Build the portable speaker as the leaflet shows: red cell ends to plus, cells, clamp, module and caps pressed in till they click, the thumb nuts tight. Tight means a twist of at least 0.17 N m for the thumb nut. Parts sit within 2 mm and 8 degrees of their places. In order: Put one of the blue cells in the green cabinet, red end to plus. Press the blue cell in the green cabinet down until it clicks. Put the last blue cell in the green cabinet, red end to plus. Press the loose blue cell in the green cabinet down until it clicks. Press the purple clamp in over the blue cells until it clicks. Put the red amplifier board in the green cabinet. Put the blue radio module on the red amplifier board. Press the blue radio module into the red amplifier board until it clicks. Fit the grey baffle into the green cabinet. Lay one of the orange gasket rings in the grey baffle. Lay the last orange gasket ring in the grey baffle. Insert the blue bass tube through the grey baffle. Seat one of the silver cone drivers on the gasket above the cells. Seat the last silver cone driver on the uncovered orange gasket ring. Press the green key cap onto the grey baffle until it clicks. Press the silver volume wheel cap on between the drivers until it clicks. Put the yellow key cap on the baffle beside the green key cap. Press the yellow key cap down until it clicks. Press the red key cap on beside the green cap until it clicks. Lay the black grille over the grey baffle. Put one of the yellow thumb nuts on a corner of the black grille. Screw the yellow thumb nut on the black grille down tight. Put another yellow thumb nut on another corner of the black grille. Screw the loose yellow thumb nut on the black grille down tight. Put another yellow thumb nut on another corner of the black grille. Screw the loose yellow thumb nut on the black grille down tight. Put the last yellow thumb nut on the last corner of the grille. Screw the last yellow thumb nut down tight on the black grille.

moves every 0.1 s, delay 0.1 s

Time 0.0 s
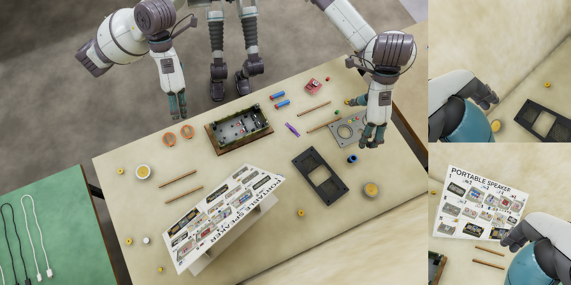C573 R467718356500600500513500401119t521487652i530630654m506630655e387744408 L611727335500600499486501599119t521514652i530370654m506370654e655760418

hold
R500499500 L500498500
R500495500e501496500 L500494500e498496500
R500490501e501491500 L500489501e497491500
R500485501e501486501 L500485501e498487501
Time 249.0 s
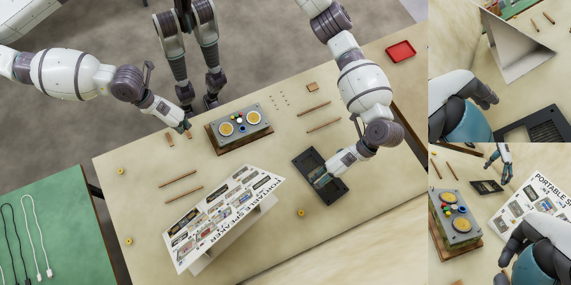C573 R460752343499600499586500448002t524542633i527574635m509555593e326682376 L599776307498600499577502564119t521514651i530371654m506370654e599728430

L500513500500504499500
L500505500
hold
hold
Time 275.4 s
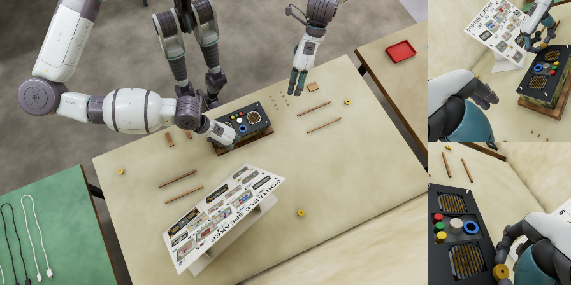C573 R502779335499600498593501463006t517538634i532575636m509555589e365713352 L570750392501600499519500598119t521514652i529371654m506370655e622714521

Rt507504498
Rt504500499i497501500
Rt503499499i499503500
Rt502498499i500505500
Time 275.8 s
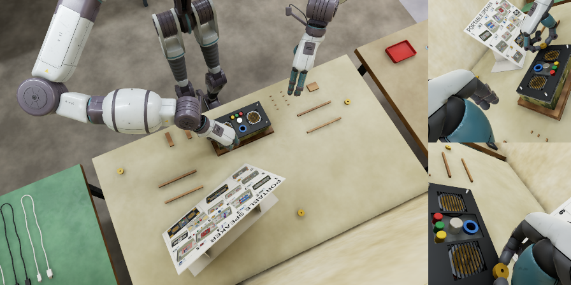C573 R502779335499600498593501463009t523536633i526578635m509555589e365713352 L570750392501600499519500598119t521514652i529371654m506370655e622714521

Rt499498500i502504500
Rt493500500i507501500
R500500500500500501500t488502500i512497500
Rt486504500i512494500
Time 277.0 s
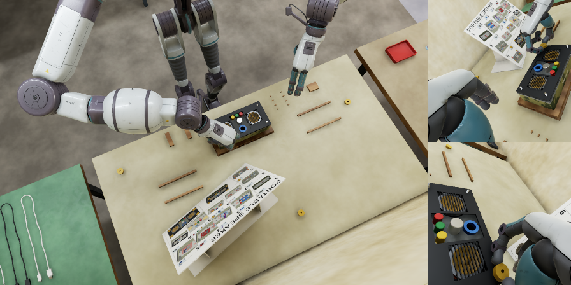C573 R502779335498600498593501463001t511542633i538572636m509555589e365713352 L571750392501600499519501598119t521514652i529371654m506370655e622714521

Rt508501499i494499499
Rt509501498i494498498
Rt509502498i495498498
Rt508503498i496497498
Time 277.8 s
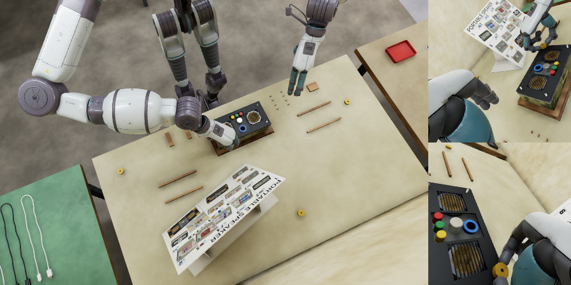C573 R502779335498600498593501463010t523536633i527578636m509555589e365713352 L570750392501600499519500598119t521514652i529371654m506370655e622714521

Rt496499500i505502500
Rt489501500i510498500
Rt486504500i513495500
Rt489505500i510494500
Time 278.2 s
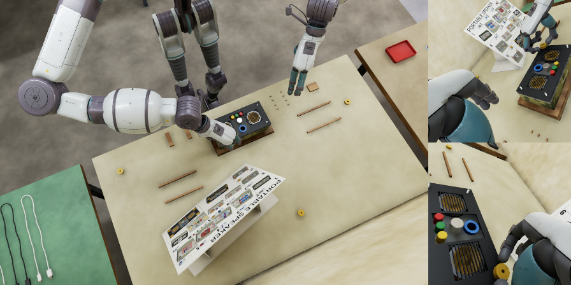C573 R502779335498600498593501463012t516535633i534580636m509555589e365713352 L571750392501600499519501598119t521514652i529371654m506370655e622714521

Rt496505500i504494499
Rt501506500i498493499
Rt504507499i495493498
Rt505505499
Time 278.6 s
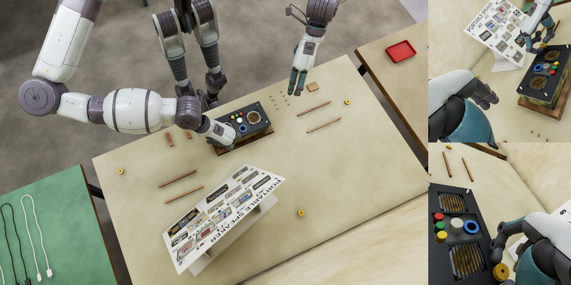C573 R502779335498600498593501463001t510542633i540572635m509555589e365713352 L571750392501600499519501598119t521514652i529371654m506370655e622714521

Rt505503499i497497499
Rt506502499i497498499
Rt507502499i496498499
Rt508501498i495499498
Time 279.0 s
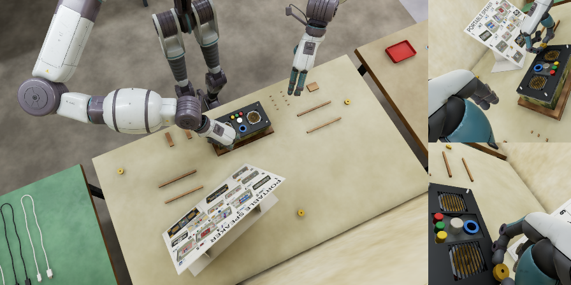C573 R502779335498600498593501463002t512541633i537573636m509555589e365713352 L571750392501600499519501598119t521514652i529371654m506370655e622714521

Rt508502498i494499498
Rt509502498i494498498
Rt508503498i494497498
Rt507504498
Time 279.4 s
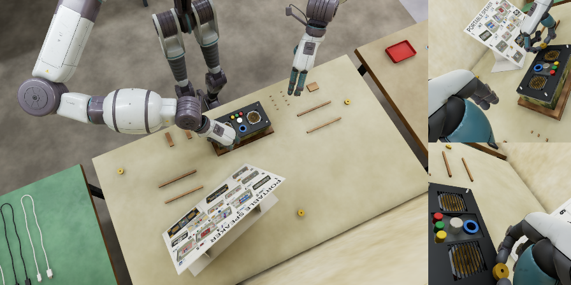C573 R502779335498600498593501463007t518538633i531576636m509555589e365713352 L571750392501600499519500598119t521514652i529371654m506370655e622714521

Rt504499500i498501500
Rt502498500i499504500
Rt501497500i500505500
Rt498498499i503503500
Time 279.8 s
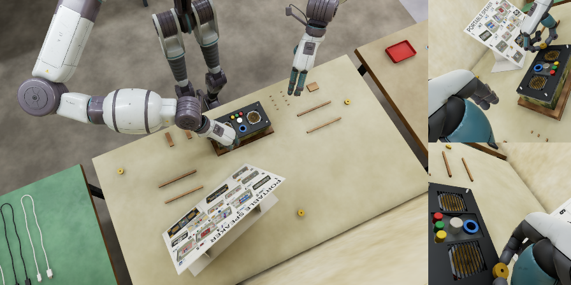C573 R502779335498600498593501463011t523535633i526580636m509555589e365713352 L570750392501600499519500598119t521514652i529371654m506370655e622714521

Rt492500500i509500500
Rt487503500i513496500
Rt487505500i512494500
Rt493506500i506494500
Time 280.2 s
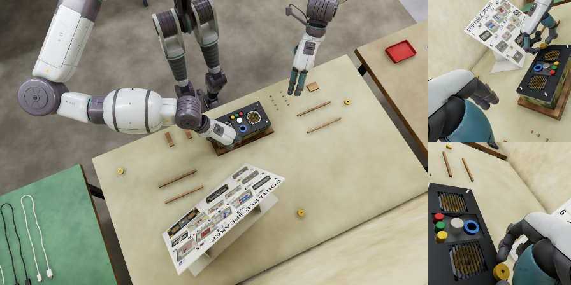C573 R502779335498600498593501463011t513536633i538579636m509555589e365713352 L571750392501600499519501598119t521514652i529371654m506370655e622714521

Rt500506499i500494499
Rt504507499i496493498
Rt504506499i495494498
Rt504503500
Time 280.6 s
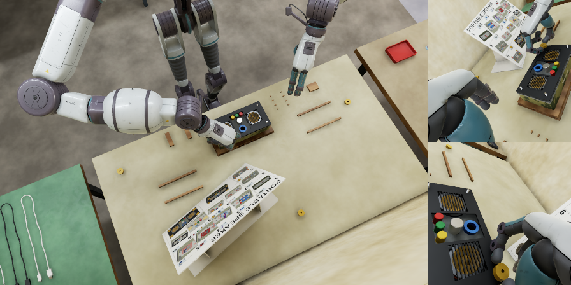C573 R502779335498600498593501463001t511542633i539572635m509555589e365713352 L571750392501600499519501598119t521514652i529371654m506370655e622714521

Rt505502499i497498499
Rt506501499i496498499
R500501500t507501499i495499499
Rt508501499i494499499
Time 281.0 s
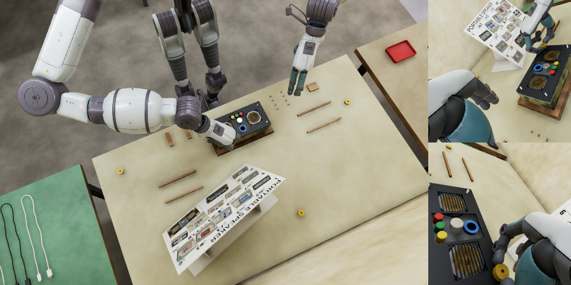C573 R502779335498600498593501463003t513541633i536573636m509555589e365713352 L571750392501600499519501598119t521514652i529371654m506370655e622714521

Rt508502498i494499498
Rt509503498i495498498
Rt508504498i496497498
hold
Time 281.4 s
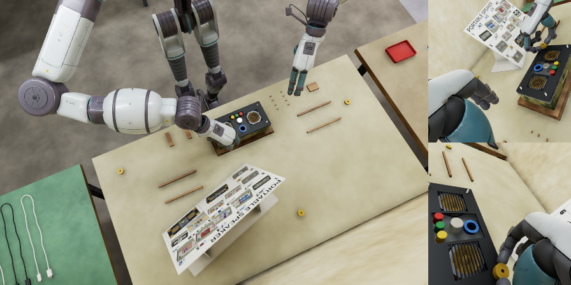C573 R502779335498600498593501463008t521538633i528577635m509555589e365713352 L570750392501600499519500598119t521514652i529371654m506370655e622714521

Rt503499500i499502500
Rt502497500i500505500
Rt500497500i502505500
Rt494499500i506502500
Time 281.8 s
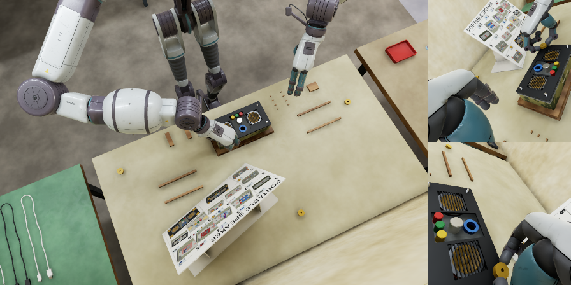C573 R502780335498600498593501463012t524535633i527580635m509555589e365713352 L570750392501600499519500598119t521514652i529371654m506370655e622714521

Rt488501500i511497500
Rt486504500i512494500
Rt490505500i508494500
Rt497506499i502494499
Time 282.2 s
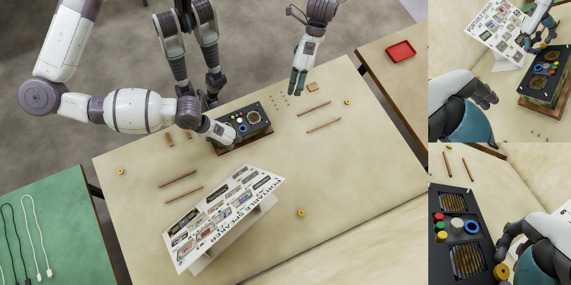C573 R502779335498600498593501463009t511537633i540577636m509555589e365713352 L571750392501600499519501598119t521514652i529371654m506370655e622714521

Rt503507499i498494499
Rt505507499i496493499
Rt505504500
Ri497497499
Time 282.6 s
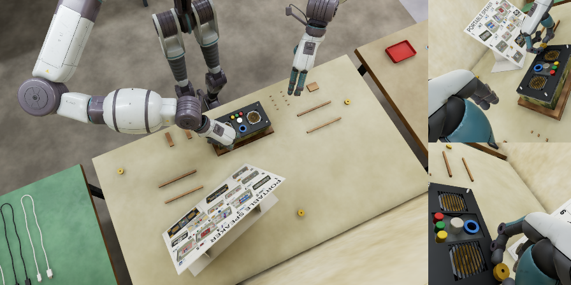C573 R502779335498600498593501463001t511542633i539572636m509555589e365713352 L571750392501600499519501598119t521514652i529371654m506370655e622714521

Rt506502499i496498498
Rt507502499i495499498
Rt508501498i494499498
Rt509502498i494499498
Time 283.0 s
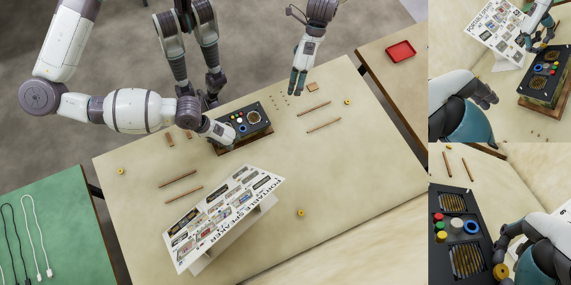C573 R502779335498600498593501463004t514540634i535574636m509555589e365713352 L571750392501600499519500598119t521514652i529371654m506370655e622714521

Rt509502498i494498498
Rt508503498i495497498
hold
Rt503499500i498501500
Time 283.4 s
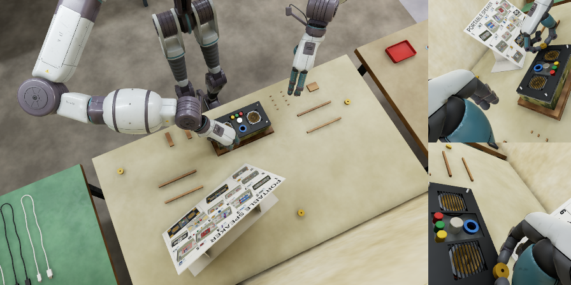C573 R502780335498600498593501463008t522537633i528577635m509555589e365713352 L570750392501600499519500598119t521514652i529371654m506370655e622714521

Rt501498500i499504500
Rt501497500i500505500
Rt497498500i504503500
Rt491500500i510499500
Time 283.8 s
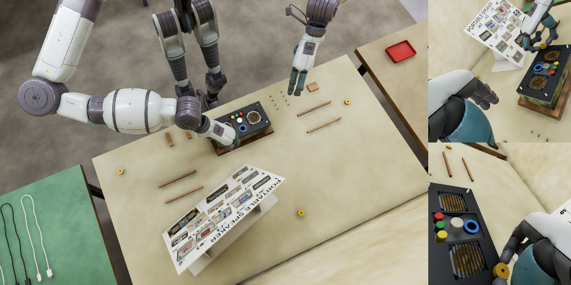C573 R502779335498600498593501463012t524535633i526580635m509555589e365713352 L570750392501600499519501598119t521514652i529371654m506370655e622714521

Rt486503500i512495500
Rt488505500i511494500
Rt494506500i505494500
Rt500507499i499494499
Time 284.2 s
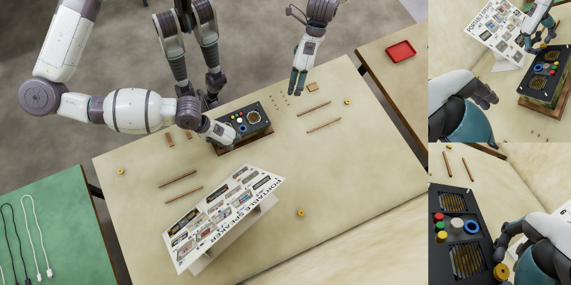C573 R502779335498600498593501463009t510537633i540577636m509555589e365713352 L571750392501600499519501598119t521514652i529371654m506370655e622714521

Rt504507499i496493498
Rt505505499i496495498
Rt505503499i497497499
Rt505502499i496498499
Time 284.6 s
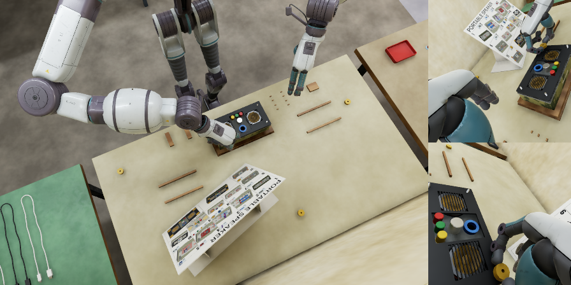C573 R502779335498600498593501463001t511542633i539572635m509555589e365713352 L571750392501600499519501598119t521514652i529371654m506370655e622714521

Rt506502499i495498499
Rt508501499i495499499
Rt509501498i495499498
Rt509502498i494498498
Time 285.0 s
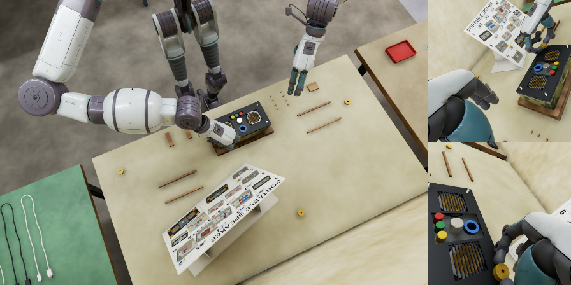C573 R502779335498600498593501463005t515539634i534575636m509555589e365713352 L571750392501600499519501598119t521514652i529371654m506370655e622714521

Rt508503498i494497498
Rt507504498
Rt504499500i498501500
Rt502498500i499503500
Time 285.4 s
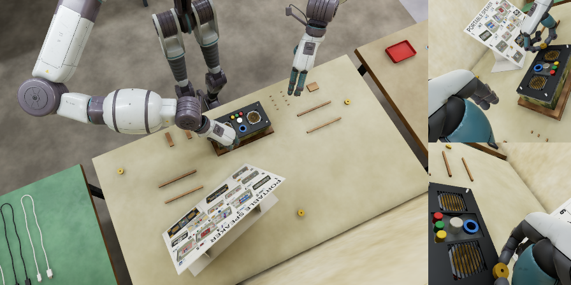C573 R502780335498600498593501463008t522537633i527577636m509555589e365713352 L571750392501600499519500598119t521514652i529371654m506370655e622714521

Rt502498500i500505500
Rt499498499i502503499
Rt493500500i507501500
Rt488502500i512497500
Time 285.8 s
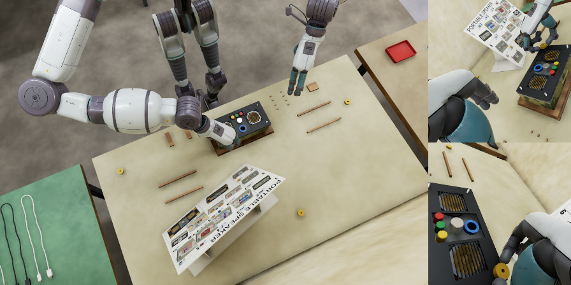C573 R502779335498600498593501463013t523534633i528581635m509555589e365713352 L571750392501600499519501598119t521514652i529371654m506370655e622714521

Rt486505500i512494500
Rt492505500i508494500
Rt498506499i501494499
Rt503507499i497493499
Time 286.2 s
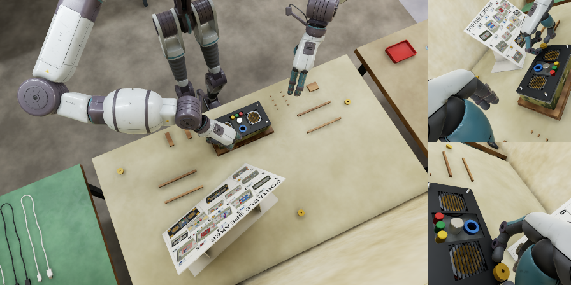C573 R502779335498600498593501463005t509539633i541575636m509555589e365713352 L571750392501600499519501598119t521514652i529371654m506370655e622714521

Rt505507499i496493499
Rt505504500i497496499
Rt505502499i497498498
Rt506501499i496499498
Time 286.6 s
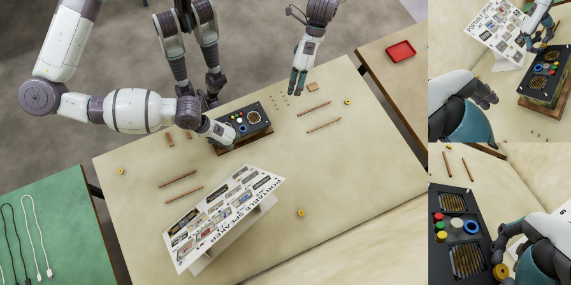C573 R502779335498600498593501463000t511543633i539572636m509555589e365713352 L571750392501600499519501598119t521514652i529371654m506370655e622714521

Rt507501498i495499498
Rt508501499i494499499
Rt508502499i494498499
Rt508502498i494498498
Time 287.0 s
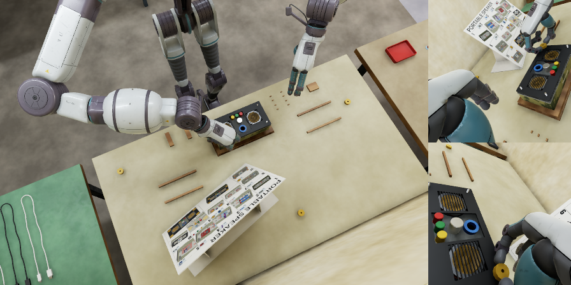C573 R502779335498600498593501463006t516539633i533575636m509555589e365713352 L571750392501600499519500598119t521514652i529371654m506370655e622714521

Rt508503498i495497498
hold
Rt503499500i498502500
Rt502497500i500505500
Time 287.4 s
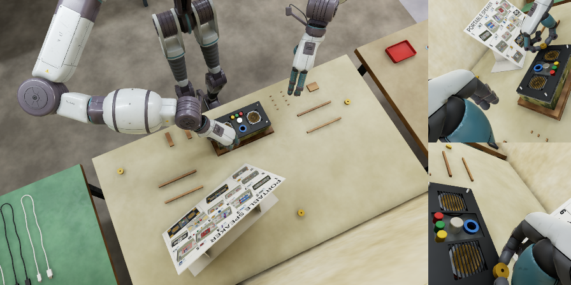C573 R502779335498600498593501463008t522537633i527577636m509555589e365713352 L570750392501600499519500598119t521514652i529371654m506370655e622714521

Rt500497500i501505500
Rt496499500i506502500
Rt489501500i510498500
Rt486504500i512495500
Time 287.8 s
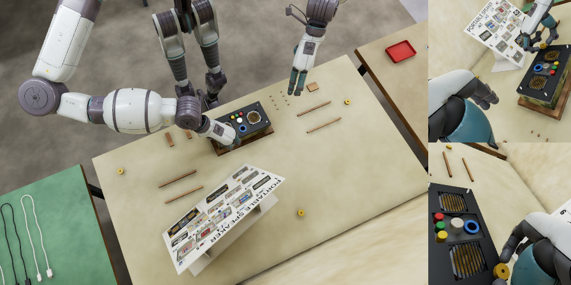C573 R502779335498600498593501463013t521534633i530582636m509555589e365713352 L571750392501600499519501598119t521514652i529371654m506370655e622714521

Rt489505500i509494500
Rt496506499i504494499
Rt502506499i499493499
Rt505507499i496493498
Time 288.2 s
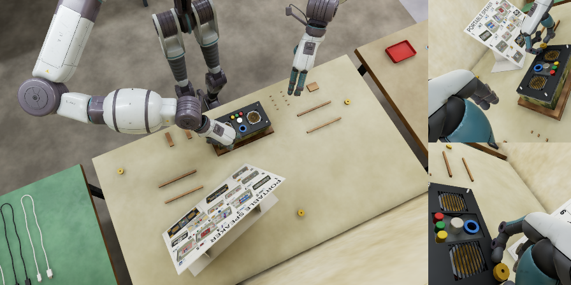C573 R502779335498600498593501463004t509540633i541574635m509555589e365713352 L571750392501600499519501598119t521514652i529371654m506370655e622714521

Rt505505500
Rt505503500i497497499
Rt505502499i496498499
Rt506501499i495499499
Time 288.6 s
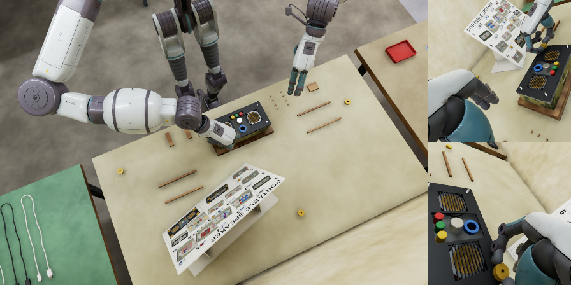C573 R502779335498600498593501463001t511542633i539572635m509555589e365713352 L571750392501600499519501598119t521514652i529371654m506370655e622714521

Rt507501498i494499498
Rt508502498i494498498
Rt509502498i495498498
Rt508503498i495497498
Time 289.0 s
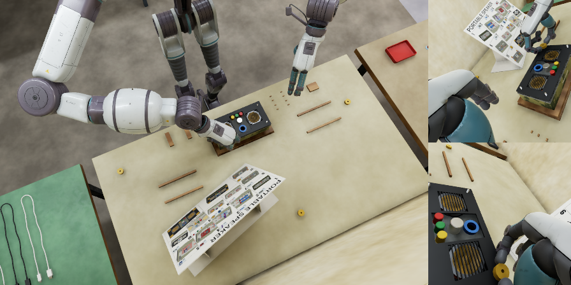C573 R502779335498600498593501463006t516539633i532575636m509555589e365713352 L571750392501600499519500598119t521514652i529371654m506370655e622714521

Rt507504498
Rt503499500i497501500
Rt502498500i499504500
Rt501497500i500505500
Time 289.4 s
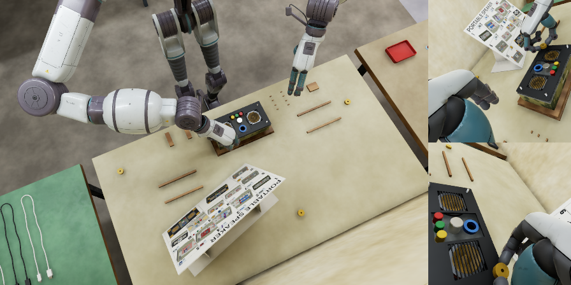C573 R502780335498600498593501463009t523537633i527577636m509555589e365713352 L570750392501600499519500598119t521514652i529371654m506370655e622714521

Rt498498500i503503500
Rt492500500i508500500
Rt487503500i512496500
Rt487505500i512494500
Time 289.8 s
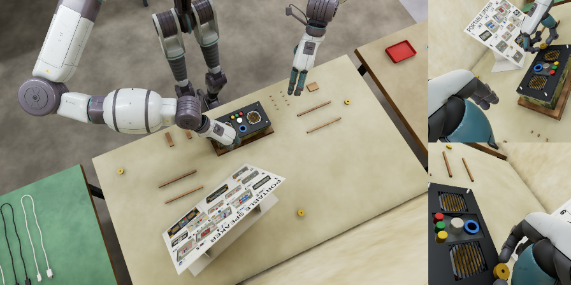C573 R502779335498600498593501463013t518535633i532581636m509555589e365713352 L571750392501600499519501598119t521514652i529371654m506370655e622714521

Rt493505500i507494500
Rt499506499i500494499
Rt504507499i496493498
Rt505506499i496494498
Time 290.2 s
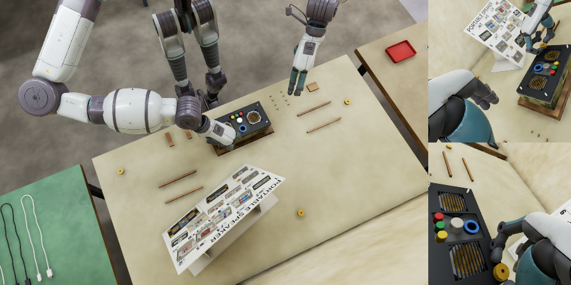C573 R502779335498600498593501463004t509540633i541574636m509555589e365713352 L571750392501600499519501598119t521514652i529371654m506370655e622714521

Rt505503500i497496499
Rt505502499i497498499
Rt506502499i496498499
Rt507501498i495499498
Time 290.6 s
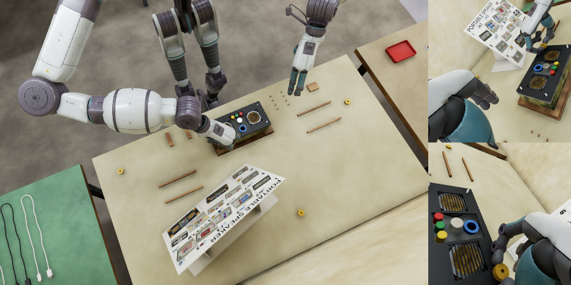C573 R502779335498600498593501463001t512542633i538572636m509555589e365713352 L570750392501600499519501598119t521514652i529371654m506370655e622714521

Rt508501498i494499498
Rt509502498i494499498
Rt509503499i494498499
Rt508503499i495497499
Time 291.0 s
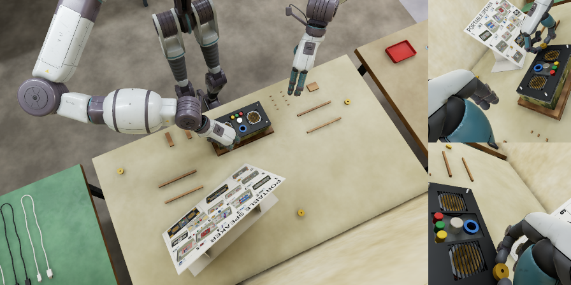C573 R502779335498600498593501463007t518538633i531576636m509555589e365713352 L571750392501600499519500598119t521514652i529371654m506370655e622714521

hold
Rt503499499i499502499
Rt501497499i500505499
Rt500498500i502504500
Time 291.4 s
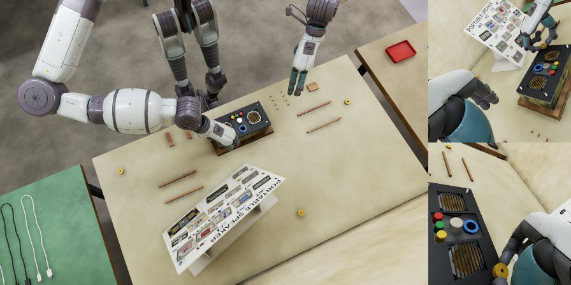C573 R502779335498600498593501463009t523536633i526578636m509555589e365713352 L571750392501600499519500598119t521514652i529371654m506370655e622714521

Rt494499500i506502500
Rt488501500i511498500
Rt486504500i512495500
Rt490505500i508494500
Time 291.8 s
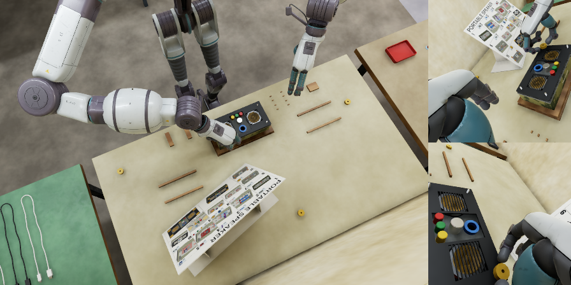C573 R502779335498600498593501463013t518535633i533581635m509555589e365713352 L571750392501600499519501598119t521514652i529371654m506370655e622714521

Rt497506500i503494500
Rt503507500i498493499
Rt505507499i496493498
Rt505504499
